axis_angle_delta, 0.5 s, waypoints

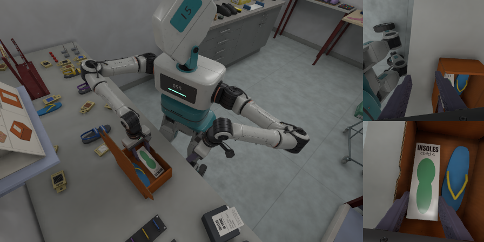R 408 -31 887, -1 12 -99, 97 -22 -4, 58. L 336 211 1017, 0 -32 -95, 100 -1 1, 50. Base. Camera 738 348 1730, -58 -30 -76, -52 85 6

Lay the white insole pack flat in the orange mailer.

right position: 0.0 0.5 -4.5; rotation: 0.98 -0.15 -0.11 20.7; gripper: 6.8
left position: 0.0 0.0 0.0
base: 0.0 0.0 0.0
